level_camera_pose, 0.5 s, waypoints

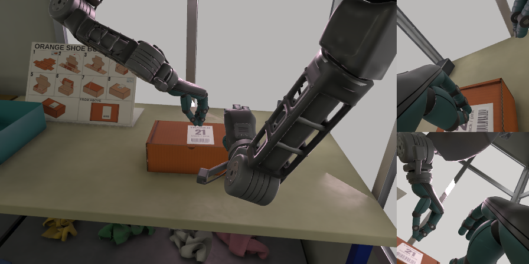R 83 312 658, -1 53 85, 0 -85 53, 41, tips 15 19 124, 21 74 126, 4 74 126, -12 75 121. L 9 349 792, 16 98 9, -87 18 -45, 0, tips 13 -44 123, 21 -52 125, 4 -53 125, -13 -54 122. Base. Camera 495, 2 43 90, 100 -4 0
R521578414499553585500415553041t500500500i500500500m500500500r500500500 L502587448516598509413518455000t500500500i500500500m500500500r500500500 B500500500

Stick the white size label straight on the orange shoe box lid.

R521578415499553585500415553041t500499500 L493580450516598509413519455037t502523502i500479500m500479500r500481500
